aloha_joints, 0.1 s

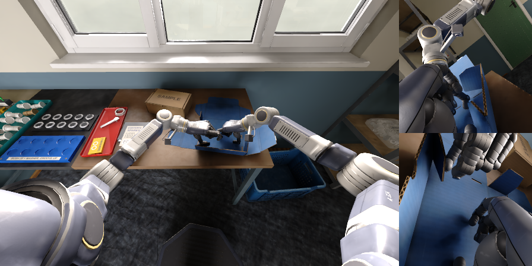R joints 30 71 -90 68 97 -52 -42, 555 -50 2, 1 1 -100, 31 95 2, 33, tips 16 14 109, 15 80 110, 6 44 74, -10 40 67, -21 39 60. L joints 37 46 -66 67 117 -71 -86, 495 18 50, 0 -64 -77, 1 77 -64, 33, tips 14 -14 109, 15 -80 110, 6 -44 74, -10 -40 66, -21 -39 60. Torso joints 498. Base. Head 10 50. Camera 104 13 575, 63 11 -77, 17 -99 0
[0.654, 0.804, -1.160, 1.168, 2.044, -1.238, -1.496, 0.35, 0.014, -0.014, 0.109, 0.015, -0.080, 0.110, 0.006, -0.044, 0.074, -0.010, -0.040, 0.066, -0.021, -0.039, 0.060, 0.524, 1.232, -1.576, 1.190, 1.684, -0.908, -0.738, 0.35, 0.016, 0.014, 0.109, 0.015, 0.080, 0.110, 0.006, 0.044, 0.074, -0.010, 0.040, 0.067, -0.021, 0.039, 0.060, 0.498, 0.000, 0.000, 0.000, 0.173, 0.874]

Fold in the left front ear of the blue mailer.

[0.670, 0.771, -1.180, 1.208, 2.022, -1.218, -1.488, 0.34, 0.015, -0.013, 0.110, 0.015, -0.081, 0.110, 0.006, -0.044, 0.074, -0.010, -0.040, 0.066, -0.021, -0.039, 0.060, 0.508, 1.212, -1.592, 1.157, 1.674, -0.898, -0.744, 0.37, 0.020, 0.016, 0.111, 0.012, 0.090, 0.114, 0.006, 0.044, 0.074, -0.010, 0.040, 0.066, -0.021, 0.039, 0.060, 0.497, 0.000, 0.000, 0.000, 0.171, 0.874]
